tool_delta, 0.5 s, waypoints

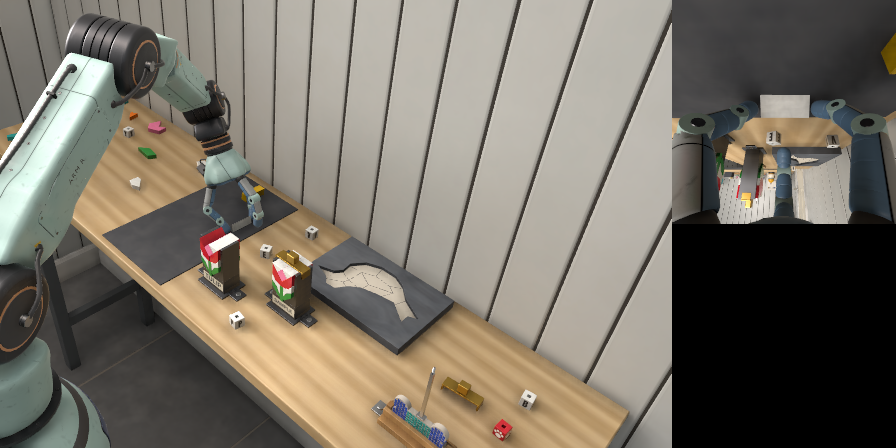R -128 792 1025, 36 87 -35, 91 -25 33, 68, tips 0 -40 146, 36 21 147, -39 22 147. Base. Camera 820, 5 61 79, 100 -8 0

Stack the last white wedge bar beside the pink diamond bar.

R500500500500500500478t500509500i491493500m500500500 B500500500
